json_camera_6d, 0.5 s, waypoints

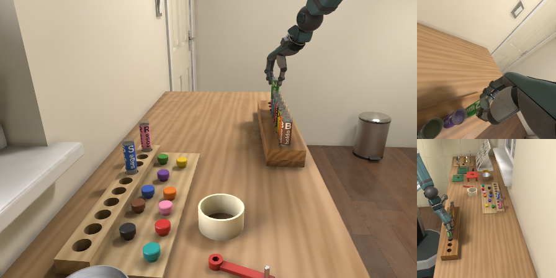R 235 -201 1085, 2 92 39, -49 -33 81, 19, tips 14 29 124, 24 63 125, 6 63 125. Base. Camera 394, -1 -92 -39
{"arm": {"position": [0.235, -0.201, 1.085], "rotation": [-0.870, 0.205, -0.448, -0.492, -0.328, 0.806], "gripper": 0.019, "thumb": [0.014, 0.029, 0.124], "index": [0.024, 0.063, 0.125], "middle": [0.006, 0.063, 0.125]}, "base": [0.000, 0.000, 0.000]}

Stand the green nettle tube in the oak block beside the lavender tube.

{"arm": {"position": [0.235, -0.174, 1.095], "rotation": [-0.869, 0.204, -0.451, -0.494, -0.328, 0.805], "gripper": 0.004, "thumb": [0.015, 0.048, 0.118], "index": [0.023, 0.055, 0.122], "middle": [0.006, 0.054, 0.121]}, "base": [0.000, 0.000, 0.000]}
